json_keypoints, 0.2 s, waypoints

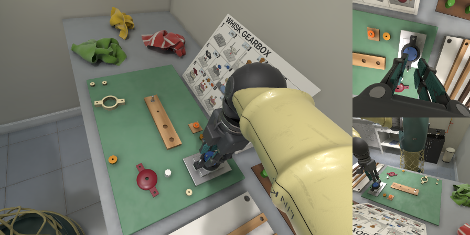R 744 -325 948, 1 0 -100, -46 -89 -1, 26. Base. Camera 498 -362 1361, 49 35 -80, 70 -71 12
{"arm": {"points": [743.1, -325.7, 1068.1, 755.2, -305.0, 948.2, 733.7, -346.0, 947.9]}, "base": [0.0, 0.0, 0.000]}

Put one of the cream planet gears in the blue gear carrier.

{"arm": {"points": [687.2, -326.0, 1064.2, 705.1, -310.0, 944.3, 671.3, -341.6, 944.0]}, "base": [0.1, 0.0, 0.001]}
